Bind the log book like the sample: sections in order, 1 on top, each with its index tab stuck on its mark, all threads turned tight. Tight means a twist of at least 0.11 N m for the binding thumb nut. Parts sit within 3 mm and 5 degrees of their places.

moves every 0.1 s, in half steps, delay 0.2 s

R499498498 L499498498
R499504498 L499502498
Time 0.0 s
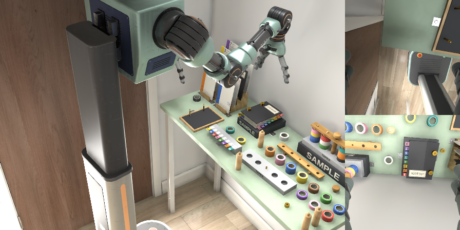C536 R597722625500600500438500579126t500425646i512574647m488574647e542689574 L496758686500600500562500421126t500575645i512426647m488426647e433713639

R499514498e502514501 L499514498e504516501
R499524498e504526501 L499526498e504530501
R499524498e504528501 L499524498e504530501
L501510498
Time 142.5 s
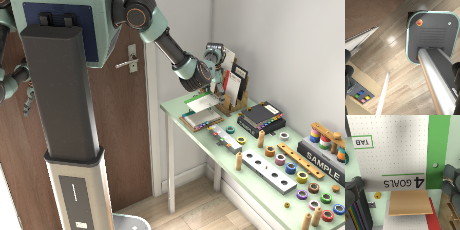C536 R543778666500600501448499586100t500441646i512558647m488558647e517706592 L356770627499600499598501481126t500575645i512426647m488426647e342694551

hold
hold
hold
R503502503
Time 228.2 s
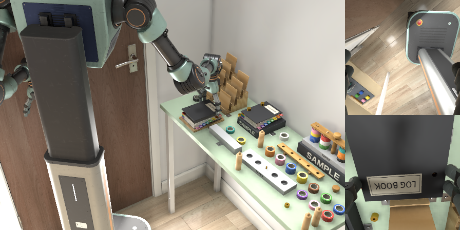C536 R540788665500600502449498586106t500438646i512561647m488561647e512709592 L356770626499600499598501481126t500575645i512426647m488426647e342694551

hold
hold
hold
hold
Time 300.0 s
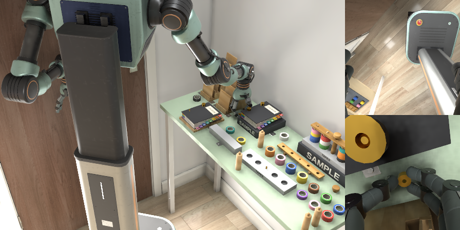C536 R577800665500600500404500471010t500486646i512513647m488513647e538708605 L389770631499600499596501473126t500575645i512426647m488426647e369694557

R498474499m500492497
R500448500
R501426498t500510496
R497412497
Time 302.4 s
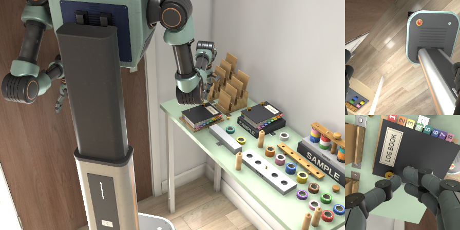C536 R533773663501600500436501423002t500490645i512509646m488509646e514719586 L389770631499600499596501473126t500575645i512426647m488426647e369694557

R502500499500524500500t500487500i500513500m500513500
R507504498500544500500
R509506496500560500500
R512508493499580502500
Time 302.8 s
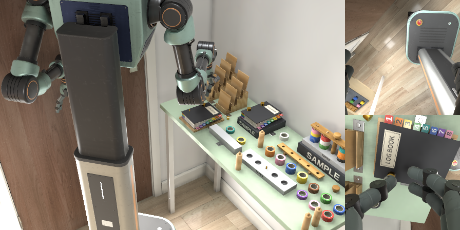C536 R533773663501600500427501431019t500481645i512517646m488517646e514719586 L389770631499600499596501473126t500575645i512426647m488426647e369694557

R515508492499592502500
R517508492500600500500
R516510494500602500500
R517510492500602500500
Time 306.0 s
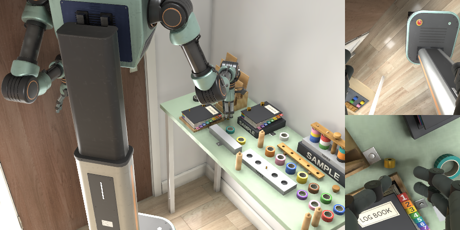C536 R558793654500600500513500401028t500477645i512522647m488522646e532714582 L389770631499600499596501473126t500575645i512426647m488426647e369694557

hold
R500500500
R499512498
R497524497
R497526497
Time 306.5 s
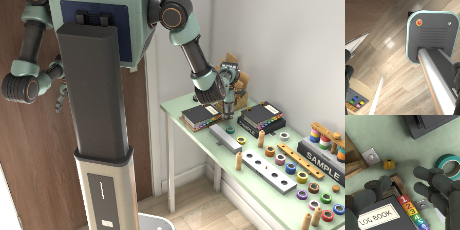C536 R558793654500600500512500401028t500477645i512522647m488522646e532714582 L389770631499600499596501473126t500575645i512426647m488426647e369694557

R498520499
R502508501
R506498500
R508492500
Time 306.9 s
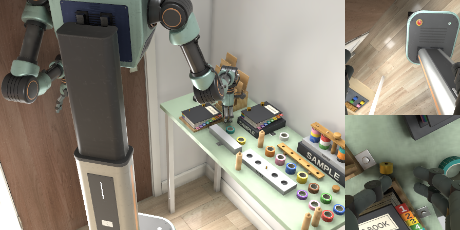C536 R558798653500600500512500401028t500477645i512522647m488522646e530715584 L389770631499600499596501473126t500575645i512426647m488426647e369694557

R506492500
R506494500
R506494500
R508494500
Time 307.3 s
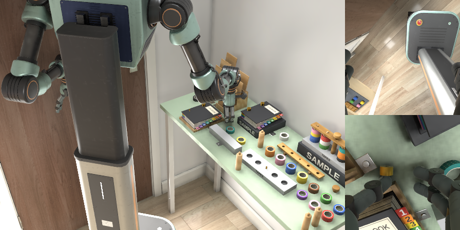C536 R559798654500600500512500401028t500477645i512522646m488522646e531714584 L389770631499600499596501473126t500575645i512426647m488426647e369694557

R509494498
R507492496
R506490493
R503482490
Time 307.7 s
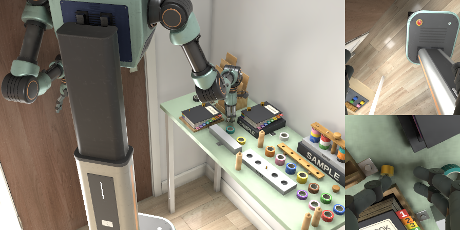C536 R561797654500600500512500401028t500477645i512522646m488522646e532714584 L389770631499600499596501473126t500575645i512426647m488426647e369694557

R499474487
R498472485
R496476484
R496484491
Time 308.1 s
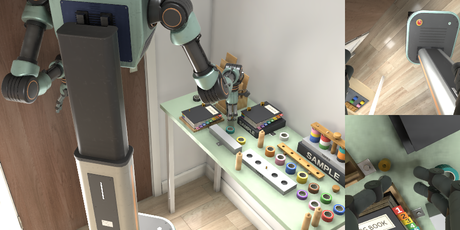C536 R562794652500600500512500401028t500477645i512522646m488522646e534713581 L389770631499600499596501473126t500575645i512426647m488426647e369694557

hold
R500498500
hold
R500494500t500502500i500498500m500498500
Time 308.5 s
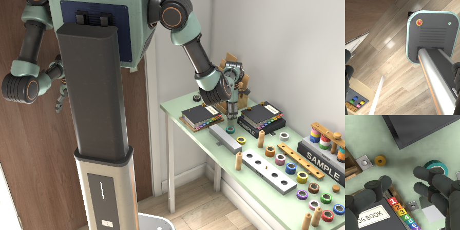C536 R562790650500600500512500401028t500477645i512522647m488522646e536712578 L389770631499600499596501473126t500575645i512426647m488426647e369694557

R498472499t500503499i500497499
R498444499t500502500i500498500
R500422500500492500500t500504499i500497499m500497499
R502416501500482500500t500499500i500501500m500501500
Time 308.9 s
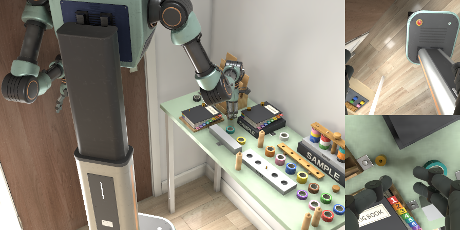C536 R562788650500600500512500401026t500478645i512521646m488521646e537711577 L389770631499600499596501473126t500575645i512426647m488426647e369694557

R502440507500460500500t500503499i500497499m500497499
R501476511499436502500t500498501i500501501m500500501
R500494515499416502500t500499501
R502498515500404500500m500501501
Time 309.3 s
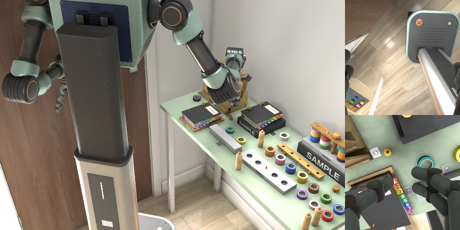C536 R562773650500600500527500404023t500480644i512519646m488520646e543707574 L389770631499600499596501473126t500575645i512426647m488426647e369694557

R504500516500400500500
R504500518500398500500
R502498515500400500500
R502498515502398501500
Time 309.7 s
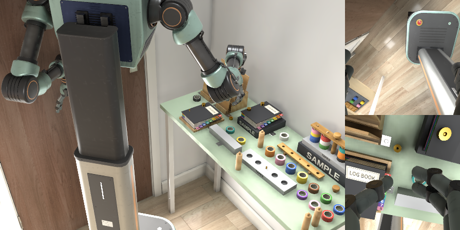C536 R563773654500600500581500441024t500479645i512520647m488520647e542708577 L389770631499600499596501473126t500575645i512426647m488426647e369694557

R502498515502404501500
R503502513500414500500
R501518511500434500500
R500540506500452500500
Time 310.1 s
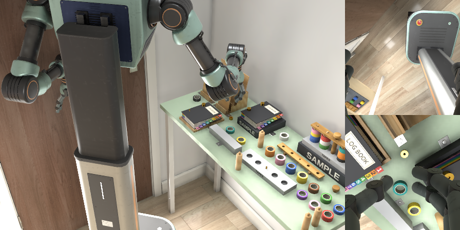C536 R564773657499600500600501510024t500479645i512520647m488520647e542709581 L389770631499600499596501473126t500575645i512426647m488426647e369694557

R499562502501474498500
R498574499
R498570499
R498556499
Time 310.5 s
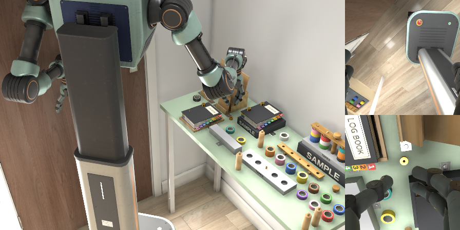C536 R564781659500600500589501545024t500479645i512520647m488520647e538711585 L389770631499600499596501473126t500575645i512426647m488426647e369694557

R498530499
R499510498
hold
hold
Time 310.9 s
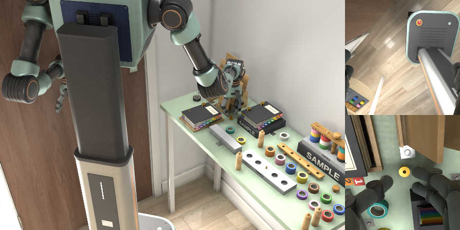C536 R564793659500600500589500545024t500479645i512520647m488520647e534713589 L389770631499600499596501473126t500575645i512426647m488426647e369694557

R500510500
R500522500
R501526498
R501524498
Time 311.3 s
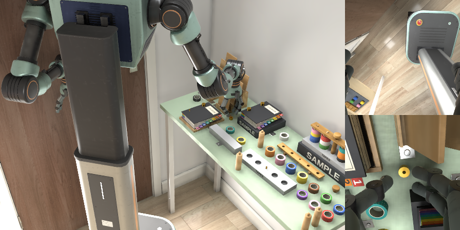C536 R564794659500600500589500545024t500479645i512520647m488520647e534713589 L389770631499600499596501473126t500575645i512426647m488426647e369694557

R500520500
R498514499
hold
hold
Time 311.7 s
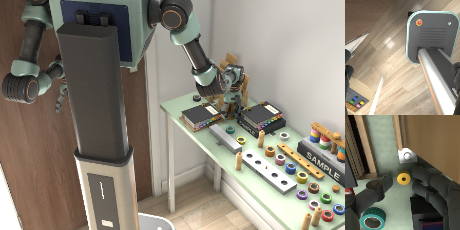C536 R565800659500600500589500545024t500479645i512520647m488520647e533713592 L389770631499600499596501473126t500575645i512426647m488426647e369694557

Rt500504500i500496500m500496500
Rt500505500i500495500m500495500
Ri500495500
Rt500505500i500495500m500495500
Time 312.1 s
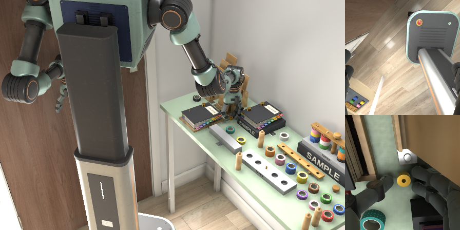C536 R565800659500600500589500545021t500480645i512519647m488519647e533713592 L389770631499600499596501473126t500575645i512426647m488426647e369694557

Rt500505500i500495500m500495500
Rt500505500i500495500m500495500
Rt500501500i500499500m500499500
Rt500505497i500496498m500497498
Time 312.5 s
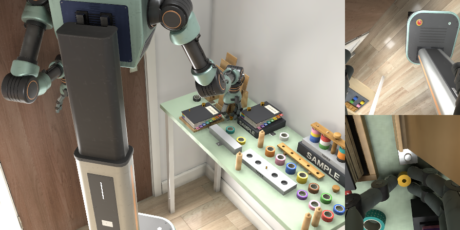C536 R564800659500600500589500545011t500485646i512514647m488513647e533713592 L389770631499600499596501473126t500575645i512426647m488426647e369694557

Rt500510495i500492496m500494496
Rt500513494i500490496m500491496
Rt500511495
Rm500493498
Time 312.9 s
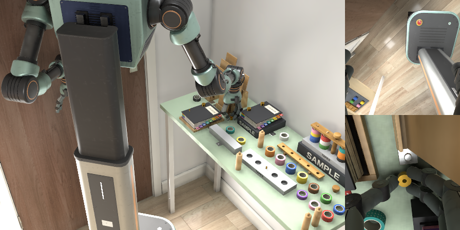C536 R564801659500600500589500545008t500487645i512513646m488511645e533713592 L389770631499600499596501473126t500575645i512426647m488426647e369694557

R500494500
R500474500t500508497i500492497m500495498
R500448500500498500500t500506498i500493498m500496499
R496426499500492500500
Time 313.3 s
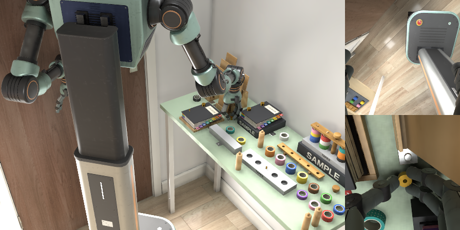C536 R564800659500600500589500545007t500488644i512513646m488511646e533713592 L389770631499600499596501473126t500575645i512426647m488426647e369694557

R492416500500484500500
R482442499500462500500t500508497i500492497m500495498
R473474501500440500500t500509496i500491496m500494497
R464494503499420502500t500510496m500493497
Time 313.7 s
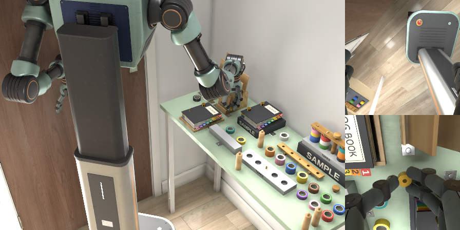C536 R564785659500600500585500553007t500488645i512513646m488511646e536712586 L389770631499600499596501473126t500575645i512426647m488426647e369694557

R460498504500410500500i500490496
R458498503500406500500t500511495
R456498503500404500500
R458496503500406500500
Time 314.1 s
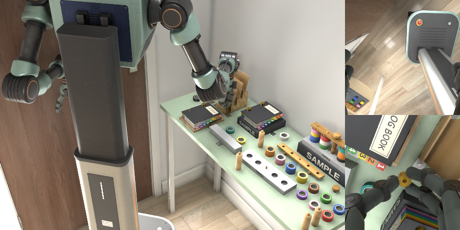C536 R556784659500600500540500592007t500488645i512512646m488511646e533713585 L389770631499600499596501473126t500575645i512426647m488426647e369694557

R456496503500404500500
R455496504500402500500
R458496503500404500500
R456498503500402500500
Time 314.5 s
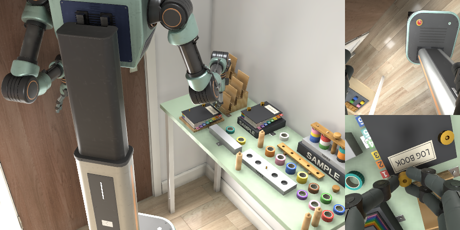C536 R547783660500600500472500596006t500488644i512512646m488511646e526716584 L389770631499600499596501473126t500575645i512426647m488426647e369694557

R454498502500402500500
R453496504500402500500
R455496504500404500500
R455496504500402500500
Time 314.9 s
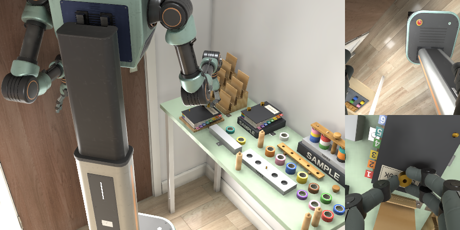C536 R538783661500600500416500555006t500488644i512512646m488511646e518718584 L389770631499600499596501473126t500575645i512426647m488426647e369694557

R456498503500404500500
R456496503500404500500
R454496502500402500500
R456496503500404500500
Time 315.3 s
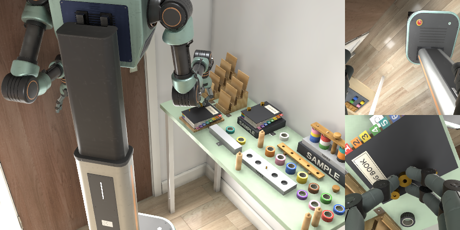C536 R528783662500600500401500487006t500488644i512512646m488511646e510720585 L389770631499600499596501473126t500575645i512426647m488426647e369694557

R458498503500410500500
R464498503500422500500
R468498502500434500500
R479498501500454500500
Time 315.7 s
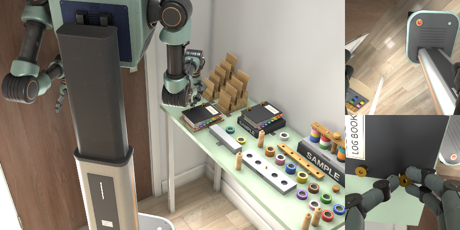C536 R520782662500600500426500433006t500488644i512512646m488511646e500720586 L389770631499600499596501473126t500575645i512426647m488426647e369694557

R487498501500470500500
R494498500502486501500
hold
R501500498500500500500
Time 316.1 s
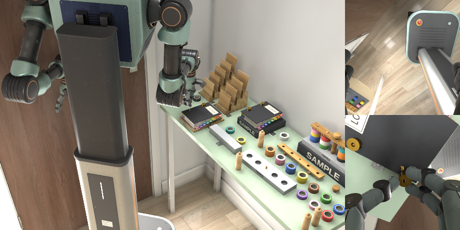C536 R515782663500600500456500410006t500488644i512512646m488511646e495720586 L389770631499600499596501473126t500575645i512426647m488426647e369694557

hold
R501502498
R502514499
R506528500498498499500
R506528502
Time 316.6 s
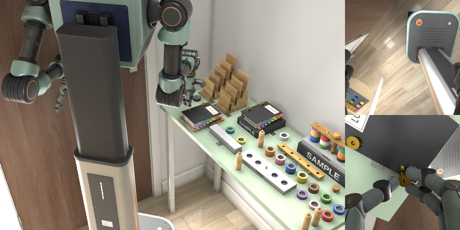C536 R515782663500600500456500410006t500488644i512512646m488511646e495720586 L389770631499600499596501473126t500575645i512426647m488426647e369694557

R504522501
R500516500
R500510500
hold
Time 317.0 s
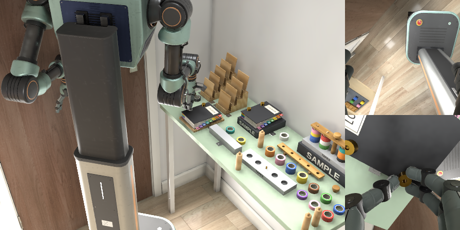C536 R516787663500600499457499410006t500488644i512512646m488511646e496720587 L389770631499600499596501473126t500575645i512426647m488426647e369694557

R499500498
hold
hold
R501500498500516500500
R501500498500536500500
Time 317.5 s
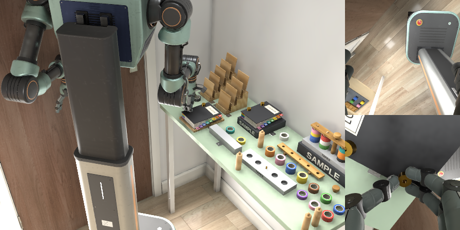C536 R516789663500600499457500410006t500488644i512512646m488511645e496720587 L389770631499600499596501473126t500575645i512426647m488426647e369694557

R501500498500558500500
R501500498500576500500
R501500496500594500500
R501500496500610500500
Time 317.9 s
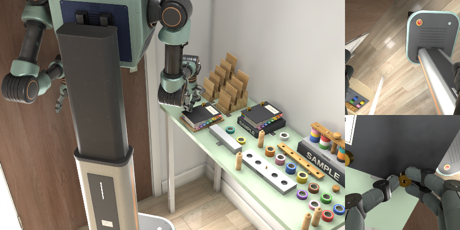C536 R516789663500600499437500422006t500488644i512512646m488511645e497720587 L389770631499600499596501473126t500575645i512426647m488426647e369694557

R499500496500616500500
R499500496501618498500
R499500496501618498500
R497500495500618500500
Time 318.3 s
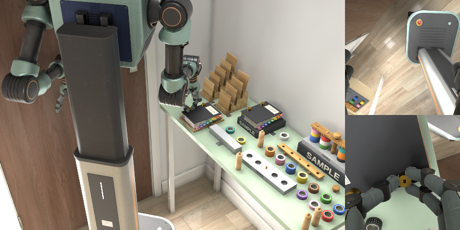C536 R517789663499600499401499486006t500488644i512512646m488510645e497720587 L389770631499600499596501473126t500575645i512426647m488426647e369694557

R497500495500618500500
R497500495500618500500
R495500496500618500500
R495500496500620500500
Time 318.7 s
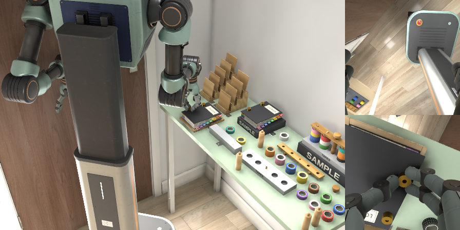C536 R517789662500600500425500566006t500488644i512512646m488511645e497720586 L389770631499600499596501473126t500575645i512426647m488426647e369694557

R494500498500618500500
R494500498498616499500
R494500498498618499500
R496500501500620500500
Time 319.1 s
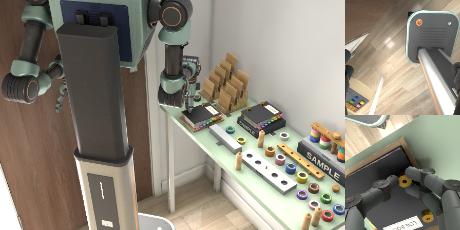C536 R516789662500600500491500600006t500488644i512512646m488511645e496720586 L389770631499600499596501473126t500575645i512426647m488426647e369694557

R496500501500618500500
R496500501500616500500
R498500501500618500500
R497500503500618500500
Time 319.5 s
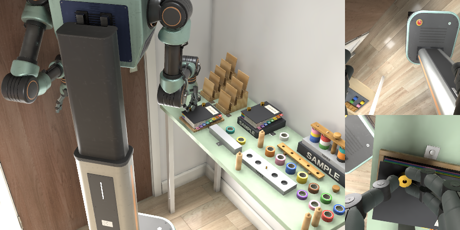C536 R515789662500600500577500564006t500488644i512512646m488511645e496720586 L389770631499600499596501473126t500575645i512426647m488426647e369694557

R498500501500616500500
R499500502500618500500
R499500502500618500500
R499500502500616500500
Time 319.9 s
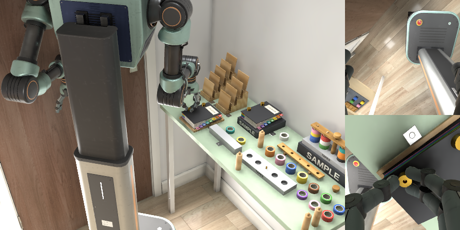C536 R515789662500600500599500485006t500488644i512512646m488511645e496720586 L389770631499600499596501473126t500575645i512426647m488426647e369694557

R501500502500620500500
R502500501500614500500t500510496i500490496m500494498
R502500501498600499500
R500500500498576499500
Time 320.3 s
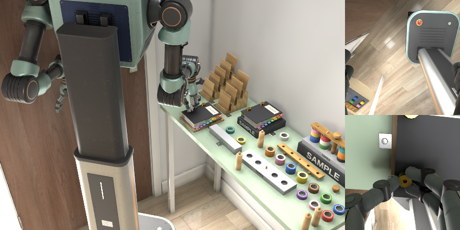C536 R515789663500600500553500415006t500488644i512512646m488511645e496720587 L389770631499600499596501473126t500575645i512426647m488426647e369694557

R500500500500544500500
hold
hold
hold
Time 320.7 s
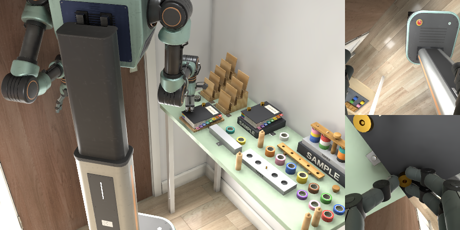C536 R516789663500600499500499400006t500488644i512512646m488511645e496720587 L389770631499600499596501473126t500575645i512426647m488426647e369694557

R501500498500496500500t500505498i500495498m500497499
R501500498500492500500t500501500i500499500m500499500
R499500498500478500500t500499500i500502500m500502500
R499500498500462500500t500497500i500503500m500503500
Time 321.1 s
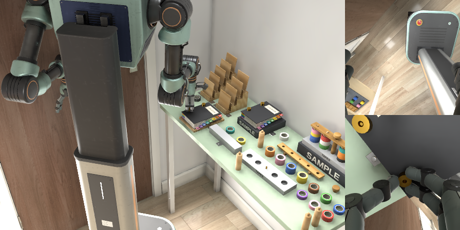C536 R516789663500600500499500400006t500488645i512512646m488511646e497720587 L389770631499600499596501473126t500575645i512426647m488426647e369694557

R499500498500430500500i500503500m500504500
R498500499500402500500
R498498499502388501500
R498498499502386501500
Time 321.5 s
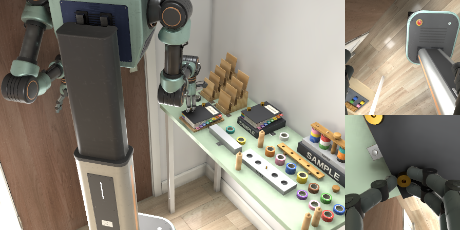C536 R515790663500600499529499404012t500485645i512514646m488513646e496720587 L389770631499600499596501473126t500575645i512426647m488426647e369694557

R499498498500386500500
R499498496500388500500t500499500m500501500
R501498496500386500500t500498500i500501500m500502500
R501500496500384500500
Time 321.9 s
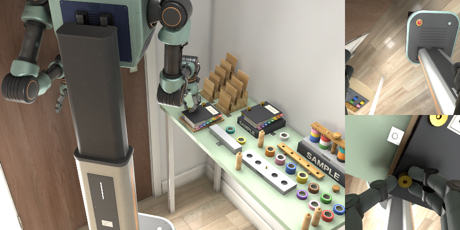C536 R515789663500600500590500456014t500484645i512516646m488515646e496720587 L389770631499600499596501473126t500575645i512426647m488426647e369694557

R501500498499386502500
R501500498499388502500
R502498499500386500500m500501501
R501498496500384500500t500499501i500501501
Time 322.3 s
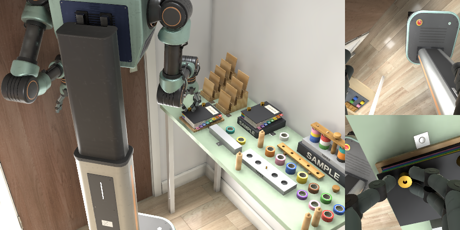C536 R515789662500600499593500537017t500482645i512516646m488516646e496720586 L389770631499600499596501473126t500575645i512426647m488426647e369694557

R501498498499386502500
R502500499499386502500
R502500499502386501500
R502498499502384501500
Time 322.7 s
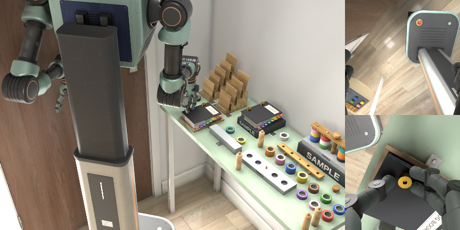C536 R515789662500600499535501594019t500481646i512517647m488518647e496720586 L389770631499600499596501473126t500575645i512426647m488426647e369694557

R502498501500388500500
R502498501500384500500
R502500501500384500500
R502500501500386500500
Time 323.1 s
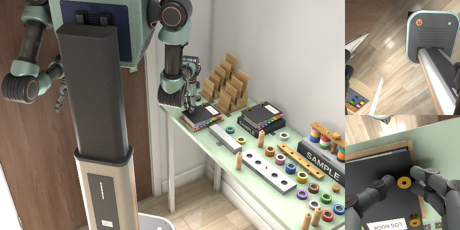C536 R516789662500600500455500589019t500481646i512518647m488518647e496720586 L389770631499600499596501473126t500575645i512426647m488426647e369694557

R501500502500386500500
R500498500500388500500
R500498500500386500500
R499498502500384500500
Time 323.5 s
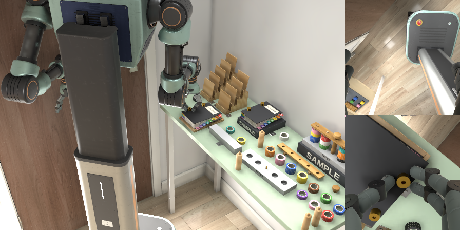C536 R516789662500600500403500526019t500481646i512518647m488518647e497720586 L389770631499600499596501473126t500575645i512426647m488426647e369694557

R499500502500386500500
R498500501500388500500
R498498501499404502500
R500498500499426502500
